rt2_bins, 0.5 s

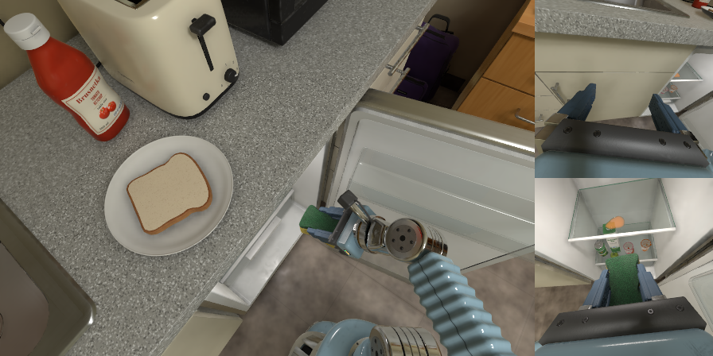R 324 -365 676, 71 -8 -70, -9 -100 3, 46. L 325 247 847, 82 -36 -45, -40 -91 -1, 94. Camera 282 -153 1317, 28 -36 -89, -88 -46 -9

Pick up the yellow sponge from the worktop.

0 188 141 76 129 115 113 132 128 128 128 128 128 128 0
